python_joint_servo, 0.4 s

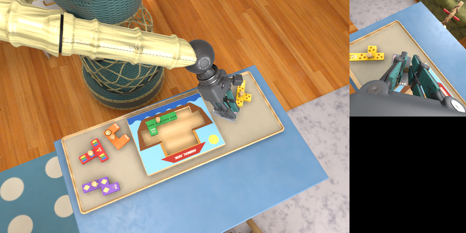R joints 130 35 49 106 -93 -42 55, 844 -105 943, 56 18 -81, 30 -95 0, 14. Torso joints 482. Camera 959 -483 1694, -26 29 -92, 68 73 4
arm.servo_j([2.263, 0.606, 0.852, 1.858, -1.623, -0.739, 0.964])
arm.gripper.move(0.014)
torso.move(0.482)

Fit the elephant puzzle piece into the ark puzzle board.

arm.servo_j([2.363, 0.577, 0.765, 1.979, -1.742, -0.960, 1.531])
arm.gripper.move(0.000)
